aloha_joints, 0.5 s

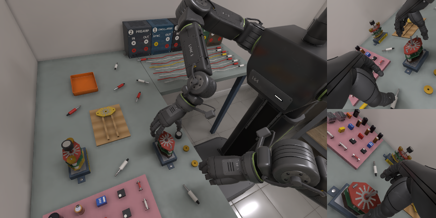R joints 112 16 -120 102 66 -62 96, 548 -9 140, 0 0 -100, 100 0 0, 76, tips 13 -5 104, 17 81 105, 3 85 105, -10 85 102, -24 84 88. L joints 64 59 -56 116 76 -66 32, 500 164 173, -11 -22 -97, -90 43 0, 24, tips 13 -14 104, 12 -65 106, 5 -36 62, -8 -34 55, -18 -33 50. Torso joints 695. Base. Camera 741 267 619, -35 -58 -73, -90 42 9
[1.109, 1.026, -0.982, 2.027, 1.329, -1.160, 0.558, 0.30, 0.013, -0.014, 0.104, 0.012, -0.065, 0.106, 0.005, -0.036, 0.062, -0.008, -0.034, 0.055, -0.018, -0.033, 0.050, 1.955, 0.288, -2.087, 1.777, 1.150, -1.075, 1.668, 0.94, 0.013, -0.005, 0.104, 0.017, 0.081, 0.105, 0.003, 0.085, 0.105, -0.010, 0.085, 0.102, -0.024, 0.084, 0.088, 0.695, 0.000, 0.000, 0.000]

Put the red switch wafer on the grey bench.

[1.110, 1.027, -0.982, 2.027, 1.330, -1.161, 0.558, 0.30, 0.013, -0.014, 0.104, 0.012, -0.064, 0.106, 0.005, -0.036, 0.062, -0.008, -0.034, 0.055, -0.018, -0.033, 0.050, 1.882, 0.262, -2.136, 1.761, 1.057, -1.042, 1.741, 0.85, 0.013, -0.001, 0.104, 0.018, 0.080, 0.105, 0.004, 0.080, 0.105, -0.010, 0.080, 0.102, -0.024, 0.081, 0.089, 0.695, 0.000, 0.000, 0.000]
